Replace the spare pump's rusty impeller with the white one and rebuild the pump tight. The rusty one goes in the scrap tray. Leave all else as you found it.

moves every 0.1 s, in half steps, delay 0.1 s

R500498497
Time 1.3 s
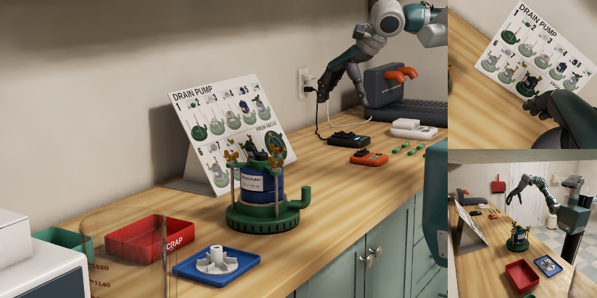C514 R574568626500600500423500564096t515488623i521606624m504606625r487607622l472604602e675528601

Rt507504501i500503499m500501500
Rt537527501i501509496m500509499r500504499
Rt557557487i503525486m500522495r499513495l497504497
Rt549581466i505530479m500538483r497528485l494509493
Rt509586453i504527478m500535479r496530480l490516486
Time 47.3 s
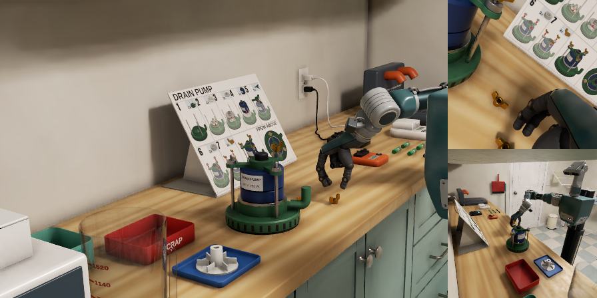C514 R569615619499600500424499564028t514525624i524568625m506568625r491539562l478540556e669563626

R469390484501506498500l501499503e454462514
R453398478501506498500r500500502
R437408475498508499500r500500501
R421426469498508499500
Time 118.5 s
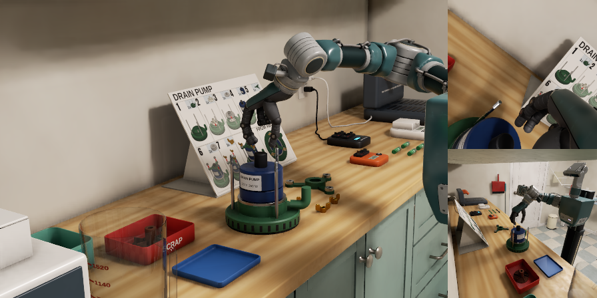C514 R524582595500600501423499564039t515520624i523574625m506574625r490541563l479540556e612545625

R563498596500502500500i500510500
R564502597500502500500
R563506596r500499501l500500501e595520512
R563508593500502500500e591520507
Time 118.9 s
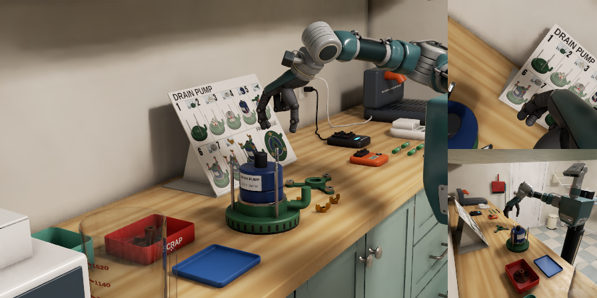C514 R536579614500600500424500565062t514509624i523585625m506585625r490541564l478540558e630548630

R563512593r500499501e585522502
R563516593500502500500e581524498
R561526594l501499501e576524494
R561534592500502500500
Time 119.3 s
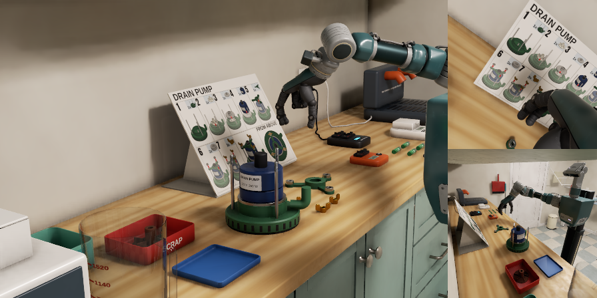C514 R549582634500600500425500566063t514508624i523586625m506586625r490540566l478540559e648552630

R556548585502504501500
R548564573
R531588547
R515604523501502498500
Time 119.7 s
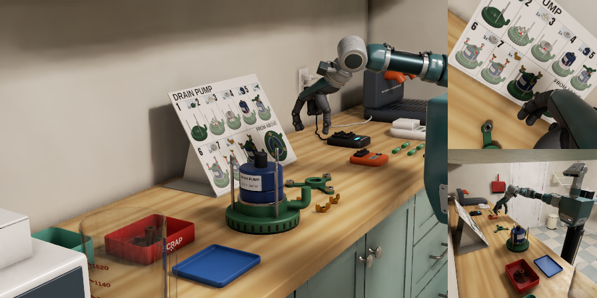C514 R560592652500600500426500567063t514508624i523586625m506586625r490540566l479539560e661558629

R505610507501504498500
R500602500
R500578497e503514500
R500548497
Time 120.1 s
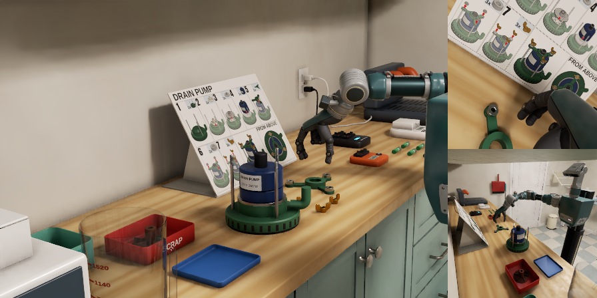C514 R562614656501600500427500568063t514508624i523586625m506586625r490540566l479539560e663564628

R500520497
hold
hold
hold
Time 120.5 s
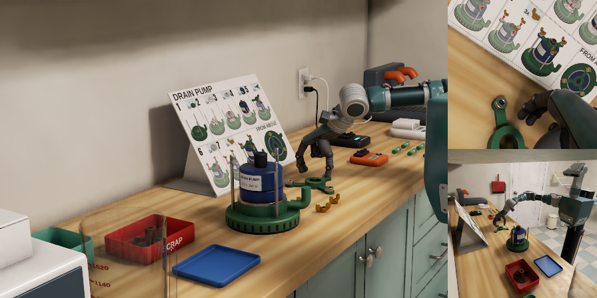C514 R562620655500600501427500568063t514508624i523586625m506586625r490540566l479539560e663565628

hold
R501514496500496500500
R501528496499492502500
R501532496
R500522497
R501512496
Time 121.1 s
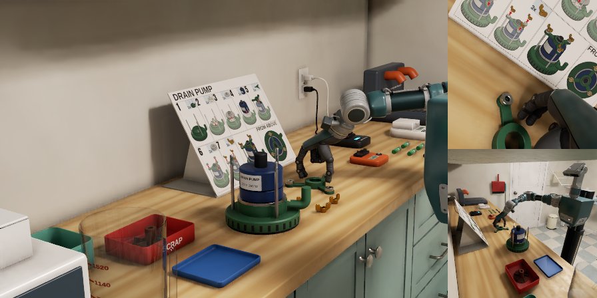C514 R562625655500600500424500566063t514508624i523586625m506586625r490540566l479539560e663566628

R500504497
hold
R500498497t501504500i500497500m500498500
Rt501506500i500494500m500495500
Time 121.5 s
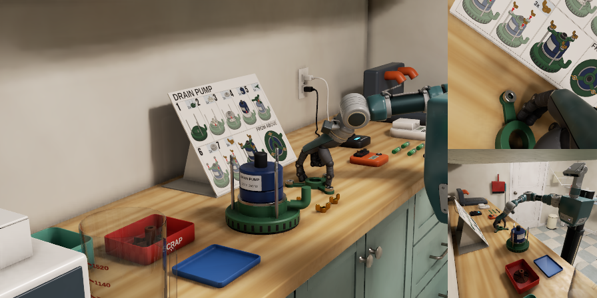C514 R562627655500600500424500565063t514508624i523586625m506586625r490540566l479539560e663567628

Rt500506500
Rt500505500i500495500m500496500
Rt500504500i500495500m500496500
Rt500499500i501500500m500496500
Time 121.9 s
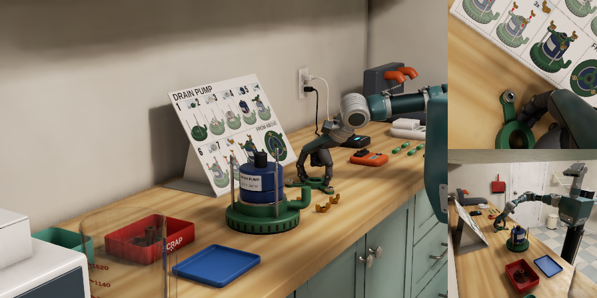C514 R562627655500600500424500566052t515514624i523580625m506581625r490540566l479539560e663567628

Rt500504500i500499500m500499500
Rt501514498i500494499m500495499r500501498l500501498
Rt502524496i499489499m500491498r500500497l501500497
Rt502526495i499487499m500489498r500500497l501500497
Rt502526495i499485498m499487497r500500497l501500497
Rr500500497
